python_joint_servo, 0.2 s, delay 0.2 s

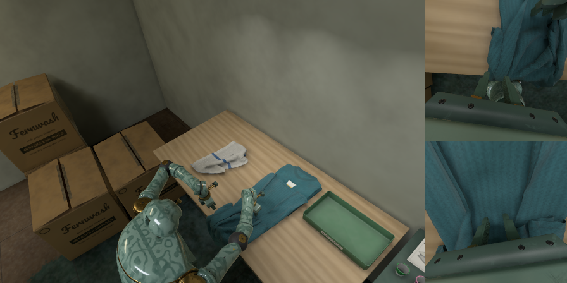R joints 80 -12 -69 35 84 -97 -114, 621 37 15, 13 3 -99, 14 -99 -1, 30. L joints 92 47 -81 131 114 -114 -68, 421 166 138, 20 -2 -98, -14 -99 -1, 30. Torso joints 267. Base. Camera 83 -649 1428, 34 66 -67, 81 -57 -14
right.servo_j([1.401, -0.207, -1.208, 0.614, 1.463, -1.694, -1.994])
right.gripper.move(0.030)
left.servo_j([1.599, 0.823, -1.410, 2.287, 1.981, -1.994, -1.182])
left.gripper.move(0.030)
torso.move(0.267)
base.move(0.000, 0.000, 0.000)

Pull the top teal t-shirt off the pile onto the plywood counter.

right.servo_j([1.399, -0.209, -1.209, 0.606, 1.460, -1.688, -2.000])
left.servo_j([1.597, 0.822, -1.405, 2.267, 1.980, -1.995, -1.203])
